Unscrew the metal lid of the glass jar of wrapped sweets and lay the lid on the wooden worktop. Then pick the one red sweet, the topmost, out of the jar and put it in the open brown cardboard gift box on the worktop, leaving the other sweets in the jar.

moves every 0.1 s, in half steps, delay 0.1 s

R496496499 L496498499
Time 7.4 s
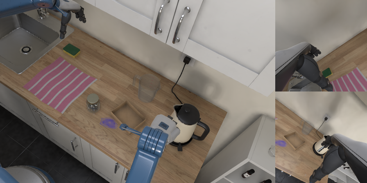C556 R545736357500600500553499585137t521485675i530648677m506649678r482650673l460647646e494732243 L441725502500600500447500415136t521515675i530351677m506351678r482350673l460353646e321711483

hold
Li501500500m501500500r500515502l500503502
Li503500500m502500500r500559491l502532509
Li503500500m503500500r502583458l508576494
R497498497 Lr504567425l510584454
Lr503529441l506548435
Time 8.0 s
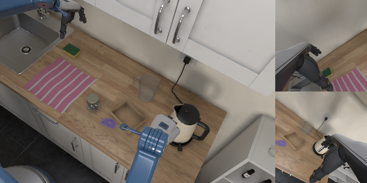C556 R545736357500600500553500585137t521485675i530648677m506649678r482650673l460647646e494732243 L441726502500600500447500415136t521516675i533352677m509351678r484439627l468433635e321711483

Li501500500r501505473l501511454
Ll500499481
L498498499r500499494l501500493
Lr500500497l501500497
Ri501500500m501500500r500485502l500497502 Lr500500497l501500498
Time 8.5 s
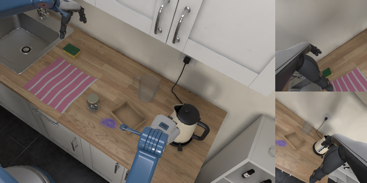C556 R545736357500600500553500585137t521485675i530648677m506649678r482650673l460647646e494732243 L441726502500600500447500415136t521516675i534352677m509351678r486443596l470445586e321711483

Ri503500500m502500500r501441491l502469509 Lr500500498l500500499
Rm503500500r502417458l509424494
Ri502501500r503433425l510416454
R497496500r502472437l506449436
Rr501496469l501488453
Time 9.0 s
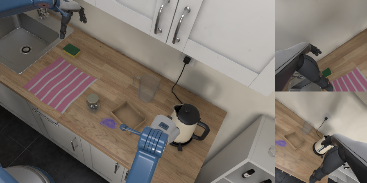C556 R545736357500600500553500585137t521484675i533649677m509649678r485557603l470553606e494732243 L441725502500600500447500415136t521516675i534352677m509351678r486443594l469445585e321711483

Rr501500493l500502480
Rr500500497l501500495
Rr500500498l501500497e503502505
Rl501501498e504514514
Re503522518
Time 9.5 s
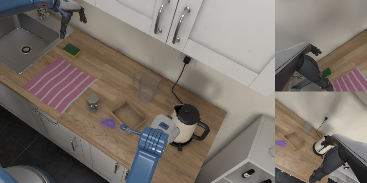C556 R546736357500600500553499585137t521484675i533648677m509649678r486557594l470555586e494733244 L441726502500600500447500415136t521516675i534352677m509351678r486443594l469445585e321711483

Re503524524
Re503524524
Re504526527 L496498499
Re504526527
Re504526529
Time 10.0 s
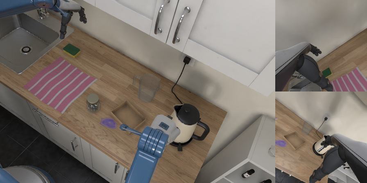C556 R546736357500600501553499585137t521484675i533648677m509649678r486557594l470555585e494741250 L441725502500600500447500415136t521516675i534352677m509351678r486443594l469445585e321711483

R494496500t500501500i501499500m500499500e504526529 L496498499t500499500i500504501m500501500
R479500516500508500500t500504501i501495501m500496500e505516525 L495508485497500495500t500496501i500507501m500505500
R460504534500518500500t500507501i500493500m500492500 L493524471493500486500t500493501i500510500m500508500
R441506554498528499500t500509501i500494499m500490500 L492542454488498480500t500491501i500510500m500510500
R426506568498536499500t500510500i500495498m500490500 L490552444487498476500t500490500i500509500m500510500
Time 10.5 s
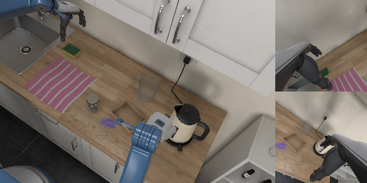C556 R539737363500600500563500578126t521492677i533637679m509641678r486557594l470555585e495744255 L441730497508600496447501415125t522508677i534364678m509359678r486443594l469445585e317718483

R427506567500534500500t500510500i500494499m500490500 L491552443485498477500t500490500m500510500
R438506555501530498500t500510500i500492500m500490500 L492546448486498480500t500490500i500505500m500505500
R447506547501526498500t500510500i500491500m500489500e530454526 L495540454487498481500t500495500i500504500m500505500
R450506547502524501500t500511500i500490500m500489500e534446528 L496540455489500482500i500501500m500501500
R452504544502522501500t500505500i500495500m500495500e532458540 L494536461490500484500t500491501i500504501m500506500r500499497l501500498
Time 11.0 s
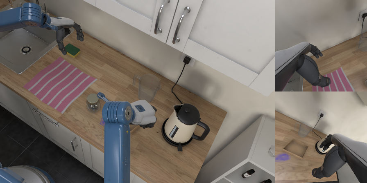C556 R524740378501600499582500558094t522509677i533624678m509623678r486557594l470555585e503732261 L441742483526596486449502414104t522496677i534372678m509370678r486443594l469445585e308734480

R454504542502520501500t499500500i500499500m500499500e525492558 L493536462490500484500t500498500i500501500m500502500r500499500l501500500
R455504541502520501500t500508500i500496500m500496499r500501498l500500498 L493534462490500484500t500497500i500502500m500502500r500499500
R455504541502520501500t500502500i500498500m500498500r500501500l500500499 L494534464489498485500t500503499i500499499r500500501l500500501
R459504536500518500500t501505500i500497500m500497500 L496530468490498487500t500502500
R463504531500514500500t500498500i501500500m500501501r500500501 L498526472492500488500
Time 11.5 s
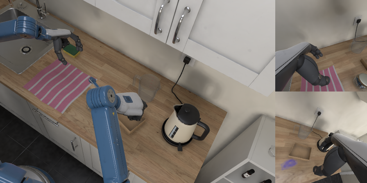C556 R514742388500600500591500541084t521515677i533620678m509619678r486558593l470555584e507735278 L441751474539590479450501414099t522493676i534373678m509373678r486443594l470445584e301746475

R465504528500514500500m500501500e508514565 L496522473493500489500
R467502527500514500500i500501500e517478548 L498522472493500489500e483528486
R470502527498514499500e524448536 L499522473493500489500
R470502527499514502500e525434532 L498522475493500489500
R470504527499514502500e525436529 L498524475492498488500
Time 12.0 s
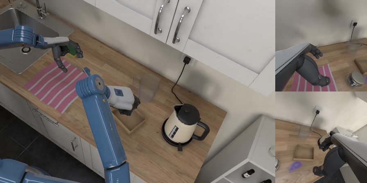C556 R506744396501600500596499529086t521513677i534620678m509620678r486557594l470555584e512728290 L442757467547585474450501413100t522494677i534373678m509373678r486443594l470445584e296754471

R470504527502514501500e521434531 L499524476492498488500
R471506525502514501500e517436536 L501522474495498488500
R471508525502514501500e514440539 L501522474495500488500
R471508525500514503500e513440540 L501524474493500489500
R468506525502514501500e511442543 L501522477493500489500
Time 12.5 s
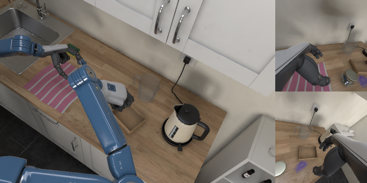C556 R499746402500600500599500516086t521513677i534620678m509620678r486557594l470555584e516712299 L443763461555578470451501413100t522494677i534373678m509373678r486443594l470445584e291763466

R467506527500514500500e507442553 L502524473492498488500
R463512531500518500500e505438565 L505528470493498486500
R460516537499520502500e502440575 L509532465493498486500
R459518539499522502500e497444581 L509534465493498486500e497526476
R456520539500524500500e490448589 L511534462492500485500e490542460
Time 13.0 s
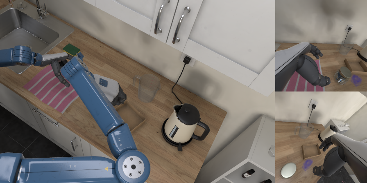C556 R490751411500600500600500499086t521513677i534620678m509620678r486557594l470555584e517697315 L446770453563570466452501412100t522494677i534373678m509373678r486443594l470445584e288772459

R447532547500530500500e483450609 L515544455490500481500e491560440
R436542556500536500500e472456629 L521552447487498478500e494570427
R438544558498534499500e468474625 L521552450488496480500
R447542550498530499500e467486603 L521544457490498481500
R459534536499524502500e470488579 L519534466492498485500e502540449
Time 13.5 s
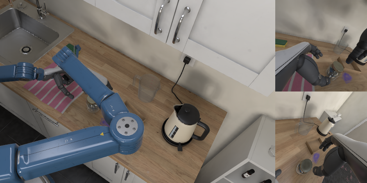C556 R477761424501600500595499470086t521513677i534620678m509620678r486557594l470555584e511688343 L452781441573555461452500412100t522494677i534373678m509373678r486443594l470445584e286787443

R471524525499518502500e475484560 L515526473493498489500
R484510513e487482531 L509510484
R492506501e494496513
hold
hold
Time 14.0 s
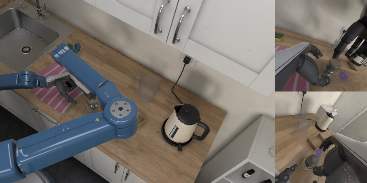C556 R473765428500600500593500462086t521513677i534620678m509620678r486557594l470555584e507685350 L455785438576550460453500412100t522494677i534373678m509373678r486443594l470445584e287790438

L498500499498500499500
hold
R496496499
R496494499 L496496499
hold
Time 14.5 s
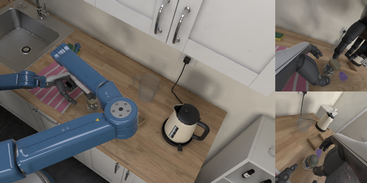C556 R473765428500600500593500462086t521513677i534620678m509620678r486557594l470555584e507685350 L455785438577550459453500412100t522494677i534373678m509373678r486443594l470445584e286790437

hold
hold
R496514502t500502500i500498500m500498500e495492509 L518512491t500499500i500503500m500502500
R493532505t500505500i500495500m500495500e491482516 L536524483t500496500i500507500m500505500
R493542505t500505500e486482525 L549532476
R496538505i500499500m500499500e486480525 L552528476t500496500m500505500
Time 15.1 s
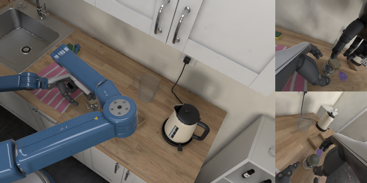C556 R472769429500600500593500463079t521516677i534617678m509617678r486557594l470555584e506682353 L460788436576550459453500412094t522492677i534378678m509376678r486443594l470445584e292793435

R496534502t500513499i500494500m500494499r500500497l501500498e486478522 L548524475t499500500m500501500
R497530500t500499500i500499500m501500500r500499500l501500500e489474517 L541516477t500494500i500504501m500503500r500500498l500500499
R498522499t500507500i500495500m500495500r500500499l500500499e491488513 L530508481t500499500i500501500m500501500r500501500l501500500
R496514499t500495501i500501500m500501501r500500502l500500502e496498507 L523502485t500499500r500500501
R496508499t500497500l500500501 L512500489t499500500i500498500r500500501
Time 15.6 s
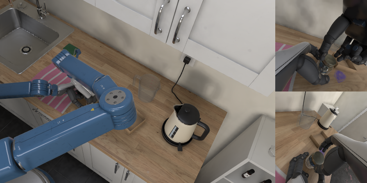C556 R472778429500600500593500462067t521524677i534612678m509612678r486557592l470555583e504678356 L471793430576550459453500412085t522487677i534381678m509380678r486443593l470445584e302795430

Rt500495500m500502500
Ri500501500
hold
Lt501500500
hold
hold
L496496499
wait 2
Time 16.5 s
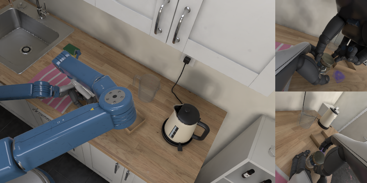C556 R472779429500600500593500462074t521519677i534614678m509614678r486557594l470555585e504678356 L472793429577550459453500412086t522487677i534380678m509380678r486443594l470445584e302796429

hold
Rt500502500i500498500m500498500 Lt500499500i500502500m500502500
Rt500505500i500495500m500495500 Lt500496500i500505500m500505500
Rt500505500i500495500
Rt500505500i500495500m500495500 Lt500496500i500505500m500505500
Rt500504500i500495500m500495500 Lt500496500i500505500m500505500
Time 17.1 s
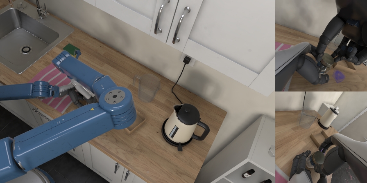C556 R472779429500600500593500462063t521524677i534608678m509609678r486557594l470555585e503678356 L472793429577550459453500412077t522484677i534385678m509385678r486443594l470445584e302796429

Rt500504500i500495500m500495500 Lt500496500i500505500m500505500
Rt500504500i500499500m500495500 Lt500496500i500505500m500505500
Rt500505499i500497499m500498499 Lt500496500i500505500m501500500
Rt501520496i499490498m500492497r500500496l501501497 Lt500501500i500501500
Rt502534492i498483497m500485495l501501496 Lt500487498i499506499m500507498r500499498l500500499
Rt503537490i498481496m499482495r500500496 Lt501472495i499513498m499515497r500500496l500500496
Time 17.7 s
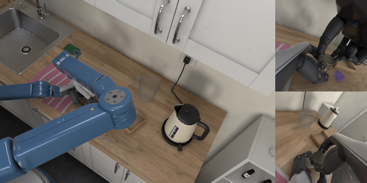C556 R472779429500600500593500462055t521528676i534604678m509604677r486557592l470556583e503678356 L472793430577550459453500412069t522480677i534390678m509388678r486443594l470445584e302796429

Rt503538490i498480496m499481495r500500496l501501496 Lt502461491i498519496m499519495r500500496l501500496
Rr500500496 Lr500500496l501499496
Rr500501496l501501497 Lt503461491i498521496m500521495r500500496l501499496
Rt503539489r500501496l500501497 Lr500500496
Lr500499496l500499497
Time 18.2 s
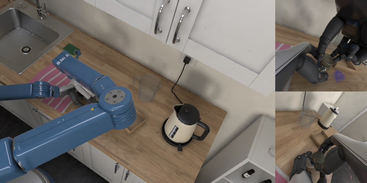C556 R472779429500600500593500462053t521528677i534603678m508603678r486558585l470557577e503678356 L472793429577550459453500412064t522477676i534392678m509391678r486443587l470444578e303796429

Rr499501496l500501497 Lr500499496l500499497
R497496497501498498500
R497496497501488498500r500501497l500501497 Lr499499497l500499497
R498498499500478500500r500502498
R498496499500470500500 Lr499498498l500499498
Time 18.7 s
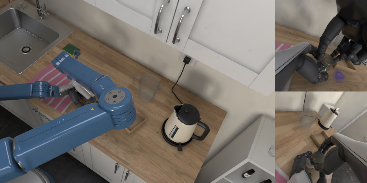C556 R472779429500600500595500467053t523529677i534603678m508603678r486559580l469559573e504677355 L472793430576550459453500412064t522477677i534392678m509391678r486442582l469442574e303796429

R498496499500466500500
R496498499502464501500
R496498499502460501500t495539489m501484495r499501499e512488471 Lt500460491m499519495r500498498l500499500
R496498499500452500500
R497498500501444498500t489538489
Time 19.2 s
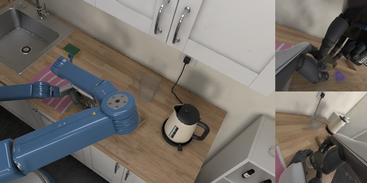C556 R472779429500600499600500497052t531529677i534604678m506601677r486560579l469559572e507675349 L472793430577550461455500411064t525478677i533393678m508392677r486439580l469441572e303796428

R497498497502434501500 Lt498460490
R497498497502422501500e529492417
R498498496502408501500t490538489r500501500
R498498496503398503500e530498378
R500498494503400503500t501537490m501480494
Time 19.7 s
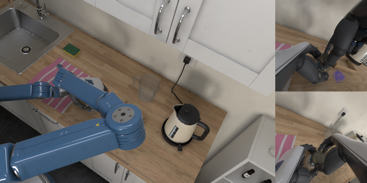C556 R472779429501600498581500559053t518530676i535603678m508604678r485561579l469559572e513672328 L472793429577550460454500411064t523478677i533393678m508392677r486439579l469440572e303796428

R501498496503408503500e518502392
R501498496502418504500t504537490m501480493
R500498497502430504500e505492439 Lt499460490
R500500497502440504500 L495498503
R500500497502444504500
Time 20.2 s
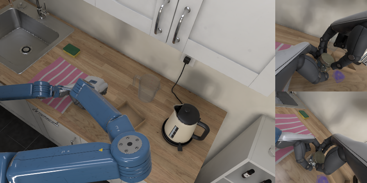C556 R472778429502600499518501598053t518529676i535602678m509604678r486561579l469559572e515670310 L472793429576550459453499412064t523477677i533393678m508391677r486439579l469440572e303795429

R501500498500448506500t504538490e490460502
R503500497499456504500e485442521 L496498502
R503498500500466503500
R501498498499470502500e490474521
R501500498499470502500t504538490e499504510
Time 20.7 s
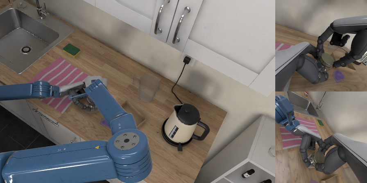C556 R472778429500600501478500597053t519529676i535603678m509604678r486561579l469559572e512660311 L472793429576550459453499412064t522478677i533393678m508392677r486439579l469440572e303795429

R500500500499468502500e511538496
R500500500499468502500
R498500499499464502500e518574491
R498498499499456502500
R498500499499452502500
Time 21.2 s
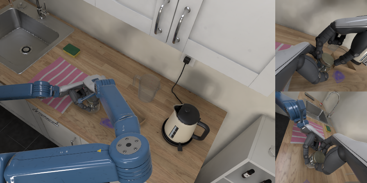C556 R472778429501600501449500586053t521529677i535603678m509604677r486561579l469559572e516673309 L472793429576550459453499412064t522478677i533393678m508391678r486439579l469440572e303795429

R498498499499450502500
R498498499499446502500
R498498499499436502500
R497498500496426502500e496530570
R497498500496416502500t504538489
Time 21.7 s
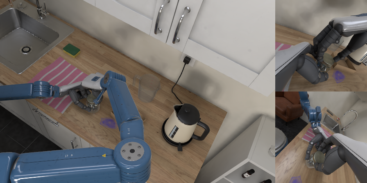C556 R473778429501600502413500550053t521529677i535603678m509604677r486561579l469559572e516684316 L472793429576550459453500412064t521478677i533393678m508391678r486439579l469440572e303796429

R497498500497404500500e482518611
R497498500496394499500
R497496500496388499500e464506635
R496496502494386498500
R496496502495388496500e453492623
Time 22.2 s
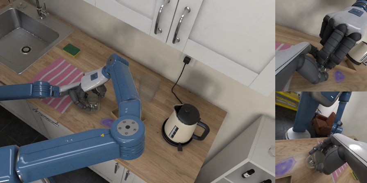C556 R473778429499600503407500463053t521529676i535603678m509604678r486561579l469559572e511687342 L472793430577550459453500412064t521478677i533393678m508391678r486439579l469440572e303796429

R497496500495388496500e451480610
R497496500495388496500e451476598
R496496499495396493500
R496496499497414495500e468488557
R496494499497440495500
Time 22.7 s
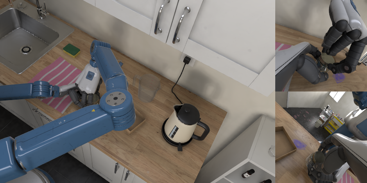C556 R472778429498600502477501403053t521529676i535603678m509604677r486561579l469559572e502682360 L472793430577550459453500412064t521477677i534393678m509391678r486439579l469440572e302795429

R498488499t505538489i496480495
R496486499498492496500
R498490499
R497496497498500499500
hold
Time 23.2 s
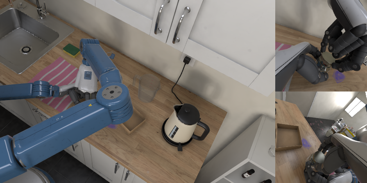C556 R472776429500600501497501400053t522529676i534603678m509603677r486561579l469559572e501680362 L472793430576550459453500412064t521477677i534393678m509391678r486439579l469440572e302795429

R497498500
R497490500500504500500
R497470497500510500500
R500456487500522500500e507482482
R508460462500538500500e521482457
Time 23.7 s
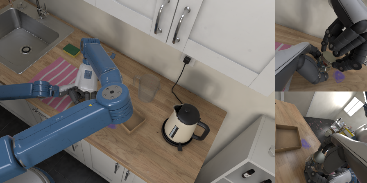C556 R472773429500600500491500400053t522529676i534603678m509603677r486561579l469559572e502678360 L472793430576550459453499412064t521477677i533393678m508391678r486439579l469440572e302795429

R518476436500550500500
R524494413500556500500
R526506404500556503500e545512391
R528514403500558503500
R524520410499558502500
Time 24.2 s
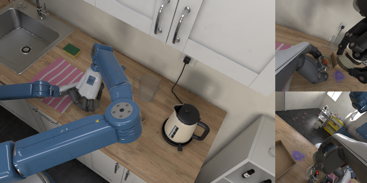C556 R478770411501600501449501414053t522529676i534603678m509603677r486561579l469559572e512678334 L472793430576550459453500412064t521477677i533393678m508391678r486439579l469440572e302795429

R519532422499558502500
R515544436499558502500e519532406
R512554452500558503500e513530419
R509560465500556503500e509530431 L497492500
R503568479500554503500e506534447 L497478500
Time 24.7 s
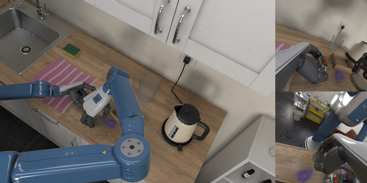C556 R483781394501600500413501451053t522529676i534603678m509603677r486561579l469559572e517685310 L472793430576550459453499412064t521477677i533393678m508391678r486439579l469440572e302795429

R500572487502550501500e504536459 L497466500
R498566493502544501500e502530473 L498460499501500498500
R497554495503534500500 L497464497
R496538499503526500500 L497470497
R496524499503518500500 L496478499t505461491m500520495
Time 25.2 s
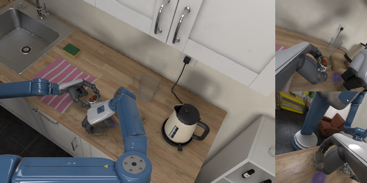C556 R483797392500600499401500487053t523529676i534603678m509603677r486561579l469559572e518691302 L472786430577550460453500412064t518477676i533393678m509391678r486439579l469440572e304794431

R497512500t503538489m500482494 L497488500
hold
hold
hold
hold
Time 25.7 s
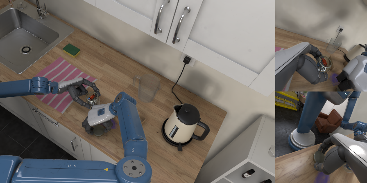C556 R483800392500600500400500493053t522529676i534603678m509603677r486561579l469559572e518692301 L472785430577550459453500412064t519477677i534393678m509391678r486439579l469440572e304794432

hold
R496496499
Lt505460491
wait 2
Rt501524495i498488498m500489497 L497486497505500507500
Rt500504500i500498500m500498500 L498478499508500515500
Rt500499500i500501500m500501500 L500470497511500518500
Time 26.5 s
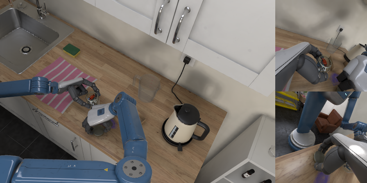C556 R483800392500600500400500493054t522528677i534603678m509604678r486561579l469559572e518692301 L472784430575553461453500412064t520477677i534393678m509391678r486439579l469440572e307792434

L500472497513500519500
Rt500500499i500501500m500501500 L500472497513500519500t505460490e545466536
Ri500501500m500501500 L501472498512502520500
Rt500497500i500504500m500504500 L501472498512502520500
R496494499t500493500i499508499m500508499r500500504l500499502 L500472497513502519500
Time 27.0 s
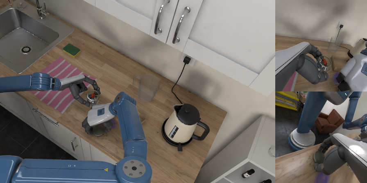C556 R483800392500600500400500493059t522526676i535606678m509606678r486561579l469559572e518692301 L472779429565568467453501412064t521477677i534393678m509391678r486439579l469440572e317785441

R496484499t500492501i499508500m500509500r500499506l501497508 L500472497513500519500
R497470497t500496500i499504500m500505500r501495507l501498505 L500474497512500520500
R501448490i500501500m500500501r500497507l501498508 L501474496511502518500
R504438483m500499500r500501505l501499506e498480477 L500478497508502515500
R502454486r500501505 L498484499505500510500
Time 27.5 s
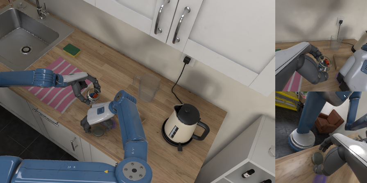C556 R484793391500600500400500493074t522519676i534613678m509614678r486557589l469556581e517690296 L472774429553581474453503412064t521477677i534393678m509391678r486439579l469440572e328777446

R498480493t499500500r500500503
Rl500500501
Rr500499501
Rr500499501
Rt500496501i499505501m499493498
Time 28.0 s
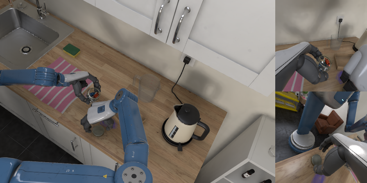C556 R484789390500600500400500493074t521519676i534613678m509614678r486557593l469556584e517689295 L472773429551583476453503412064t521477677i534393678m509391678r486439579l469440572e329776446

Rt500486502i495517502m498475484
Rt500476501i493525501m498457459
Rt500473498i492522499m500459441
Rt501481497i493516496m501480453
Ri497509497m501494479
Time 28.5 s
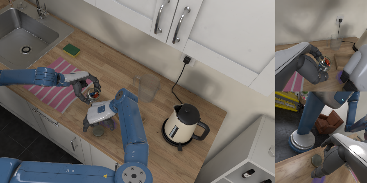C556 R484789390500600500400500493092t521490677i525642679m507564623r486557594l469556584e517689295 L472773429551583476453503412064t521477677i534393678m509391678r486439579l469440572e329776446

Rt500496499i497505498m501498491
Rm501499494
Ri499500500
Rm500500498
hold
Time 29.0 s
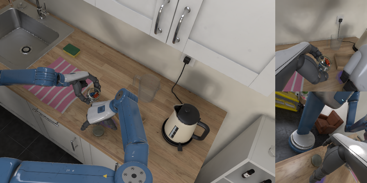C556 R484789390500600500400500493100t521484675i522649676m509562605r486557594l469556584e517689295 L472773429551583476453503412064t521477677i534393678m509391678r486439579l469440572e329776446

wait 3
Lt505460490i497520496
hold
hold
R502476507502508510500t500503501i500491502 L498490499505500507500
R507454514504514520500t500506502i500488502 L498484499510500513500
R511442515508518525500t500509501i500487501 L501480496511500518500e544458516
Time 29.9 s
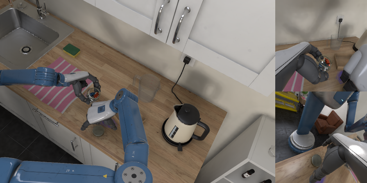C556 R484786391496600501400496496095t521486676i522642678m509562605r486557594l469556584e517689293 L472772430548585477453503412064t523477677i533392678m509391678r486439579l469440572e332774447

R510442513506518526500t500510501i500490500 L501480496511500518500
R510444516506520526500t500510500i500490500 L503480497511500518500
R509448521506520526500t500510500i500490500 L500482497512502520500t502461491
R510452522506518526500t500510500i500490500 L500480497510502519500
R512454523506518526500t500510500i500490500e500506503 L500482497511500518500
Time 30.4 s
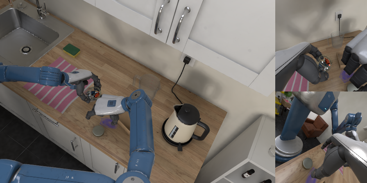C556 R486772396474596509404473511069t522503677i522624678m509562605r486557594l469556584e517691288 L472769429534593486452504412064t523477677i533392678m509391678r486439579l469440572e343765450

R511458525506520526500t500510500i500490500e500504503 L500486497
R511460525506520526500t500510500i500489500e500510500
R511464525508518525500t500509500i500489500e503524503
R511468528508518525500t500509500i500489500e499530504
R508478525506516521500t500510500i500490500e500534506 Le504496498
